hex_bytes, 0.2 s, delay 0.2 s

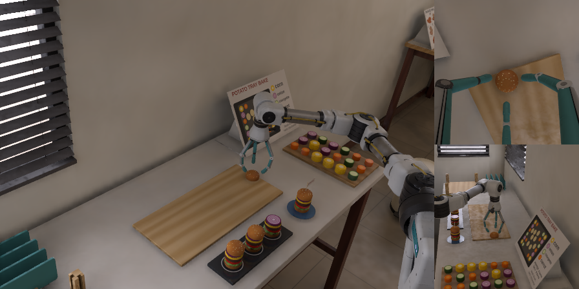R 245 1049 1476, 0 100 0, -2 0 -100, 67, tips 0 -40 199, 35 20 200, -35 20 199. Base. Camera 1113, 5 54 84, 100 -9 0

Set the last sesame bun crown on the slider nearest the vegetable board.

7FA7FD89C800800800A1980081C8007E27E57FF8167F17FF800800800
